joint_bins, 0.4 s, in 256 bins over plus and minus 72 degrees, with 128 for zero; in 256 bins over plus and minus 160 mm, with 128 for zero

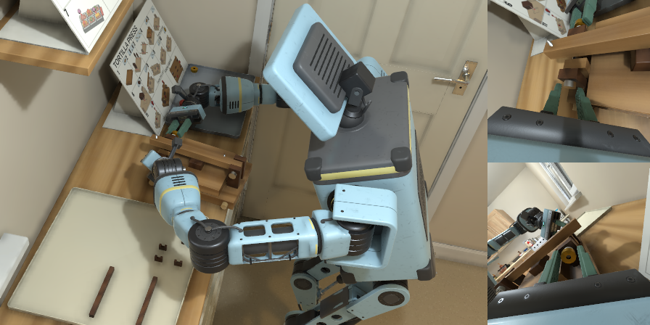R joints 67 39 -44 66 -35 67 -68, 591 -189 75, 15 99 -1, 88 -14 -45, 33. L joints 108 23 -97 85 -97 30 -47, 613 -41 71, 36 -67 -65, -81 12 -58, 28. Torso joints 429. Base. Camera 266 1184 1380, 5 -71 -71, -98 -17 10

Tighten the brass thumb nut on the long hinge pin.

122 123 142 129 116 131 67 76 127 112 140 89 176 174 105 65 128 128 128 128
